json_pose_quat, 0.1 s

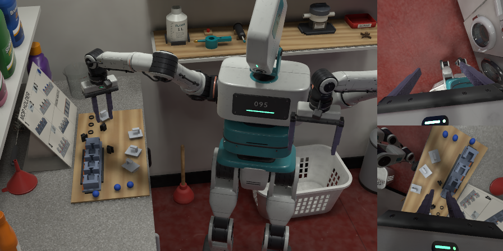R 164 -598 190, 1 1 -100, 58 -81 0, 40. L 326 181 282, 0 0 -100, 0 -100 0, 128. Base. Camera 1597 22 1312, -78 -15 -61, -19 98 -1
{"right": {"position": [0.164, -0.598, 0.190], "rotation": [0.002, -0.952, -0.306, -0.005], "gripper": 0.040}, "left": {"position": [0.326, 0.181, 0.282], "rotation": [0.001, 1.000, 0.000, 0.000], "gripper": 0.128}, "base": [0.000, 0.000, 0.000]}

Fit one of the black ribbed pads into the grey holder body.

{"right": {"position": [0.125, -0.622, 0.169], "rotation": [-0.001, -0.927, -0.374, 0.001]}, "left": {"position": [0.325, 0.181, 0.282], "rotation": [0.000, 1.000, 0.000, 0.000]}}
